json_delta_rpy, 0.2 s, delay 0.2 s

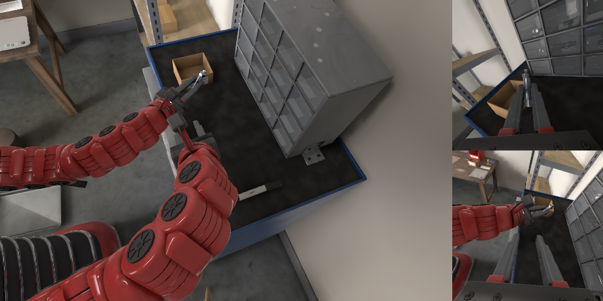R 696 36 184, 10 79 -61, 99 -1 15, 32. L 780 224 96, 79 58 -21, 53 -81 -24, 12. Camera 628 -257 699, 23 38 -90, 93 -37 8

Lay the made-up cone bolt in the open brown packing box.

{"right": {"position": {"x": 0.1, "y": -1.2, "z": 0.2}}, "left": {"position": {"x": 4.4, "y": 16.0, "z": 0.6}, "rotation": {"roll": -8.5, "pitch": 4.8, "yaw": 1.8}, "grip": 0.00}}
